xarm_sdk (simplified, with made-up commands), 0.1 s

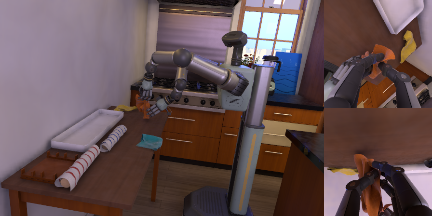R 591 26 71, 76 -1 -65, 0 100 -1, 0, tips 0 -8 145, 23 -4 144, 0 8 149, -23 -5 144. L 646 33 177, 24 -27 -93, 68 -64 36, 0, tips 0 8 145, 23 5 144, 0 -8 149, -23 -23 145. Base. Camera 324 1575 545, 11 -96 -27, -99 -14 8
right.set_servo_cartesian([591.4, 25.7, 70.8, -179.1, 49.3, -179.6])
right.set_gripper_position(0)
right.move_thumb(0.0, -7.6, 145.0)
right.move_index(23.0, -4.4, 144.2)
right.move_middle(0.0, 8.1, 149.4)
right.move_ring(-23.0, -5.1, 143.9)
left.set_servo_cartesian([646.2, 33.1, 176.7, 158.6, 1.7, 46.3])
left.set_gripper_position(0)
left.move_thumb(0.0, 8.5, 145.1)
left.move_index(23.0, 5.1, 144.1)
left.move_middle(0.0, -8.4, 149.0)
left.move_ring(-23.0, -23.0, 145.2)
base.move(0.0, 0.0, 0.0)

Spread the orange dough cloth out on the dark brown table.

right.set_servo_cartesian([588.0, 17.4, 75.8, -176.4, 48.6, -175.3])
right.set_gripper_position(2)
right.move_thumb(0.0, 4.1, 139.2)
right.move_index(23.0, -4.3, 144.4)
right.move_middle(0.0, -5.2, 144.0)
right.move_ring(-23.0, -5.4, 143.6)
left.set_servo_cartesian([646.4, 36.6, 179.7, 158.2, 2.1, 47.6])
left.move_thumb(0.0, -2.2, 139.4)
left.move_index(23.0, 5.4, 144.1)
left.move_middle(0.0, 4.2, 143.4)
left.move_ring(-23.0, -22.8, 145.2)
base.move(-0.1, -0.1, 0.0)
